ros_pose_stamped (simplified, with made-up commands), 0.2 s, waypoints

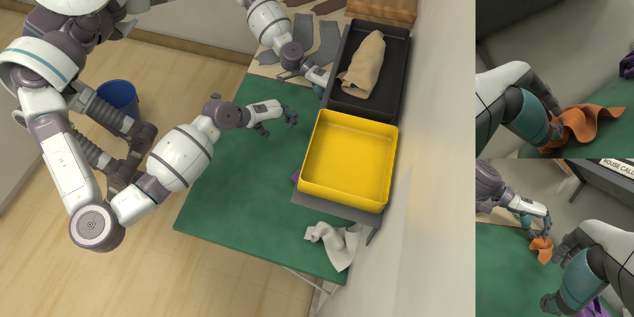R 778 1 906, 30 23 -92, 73 56 38, 60, tips 21 18 153, 30 99 155, 6 98 155. L 955 200 848, 63 -27 -73, -67 29 -68, 11, tips 21 -40 153, 30 -71 155, 6 -72 155. Base. Camera 931 -805 1918, -19 53 -83, 95 32 -1
right_pose: {position: {x: 0.7784, y: 0.0006, z: 0.9065}, orientation: {x: 0.434, y: 0.879, z: 0.176, w: 0.086}}
right_gripper: {position: 0.0603}
right_thumb: {thumb_x: 0.0213, thumb_y: 0.0177, thumb_z: 0.1534}
right_index: {index_x: 0.0300, index_y: 0.0985, index_z: 0.1546}
right_middle: {middle_x: 0.0059, middle_y: 0.0983, middle_z: 0.1546}
left_pose: {position: {x: 0.9547, y: 0.1999, z: 0.8483}, orientation: {x: -0.510, y: 0.778, z: -0.307, w: 0.203}}
left_gripper: {position: 0.0113}
left_thumb: {thumb_x: 0.0212, thumb_y: -0.0396, thumb_z: 0.1533}
left_index: {index_x: 0.0295, index_y: -0.0709, index_z: 0.1549}
left_middle: {middle_x: 0.0057, middle_y: -0.0718, middle_z: 0.1547}
base: {forward: 0.0000, left: 0.0000, turn_left: 0.000}

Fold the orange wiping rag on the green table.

right_pose: {position: {x: 0.7784, y: 0.0006, z: 0.9063}, orientation: {x: 0.434, y: 0.879, z: 0.176, w: 0.086}}
right_gripper: {position: 0.0601}
right_thumb: {thumb_x: 0.0215, thumb_y: 0.0175, thumb_z: 0.1534}
right_index: {index_x: 0.0301, index_y: 0.0987, index_z: 0.1546}
right_middle: {middle_x: 0.0058, middle_y: 0.0979, middle_z: 0.1546}
left_pose: {position: {x: 0.9536, y: 0.2005, z: 0.8472}, orientation: {x: -0.511, y: 0.779, z: -0.304, w: 0.200}}
left_gripper: {position: 0.0024}
left_thumb: {thumb_x: 0.0212, thumb_y: -0.0446, thumb_z: 0.1533}
left_index: {index_x: 0.0295, index_y: -0.0648, index_z: 0.1549}
left_middle: {middle_x: 0.0057, middle_y: -0.0668, middle_z: 0.1547}
base: {forward: 0.0001, left: 0.0001, turn_left: 0.000}
